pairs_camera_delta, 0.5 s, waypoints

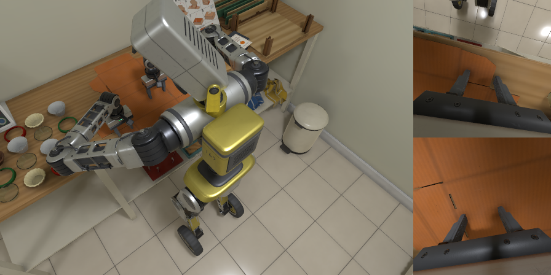R -249 -226 1330, -2 55 84, -78 52 -35, 70. L -372 -35 1203, 1 52 86, -78 54 -32, 54. Base. Camera 1007, 2 -55 -84

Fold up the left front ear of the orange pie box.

R: position x=+0 y=+8 z=+12 rotation rx=-0.3 ry=-0.1 rz=-0.3 grip=+1 | L: position x=+11 y=-13 z=-1 rotation rx=+0.2 ry=+0.6 rz=-0.2 grip=+1 | base forward=+0 left=+0 turn_left=+0.0
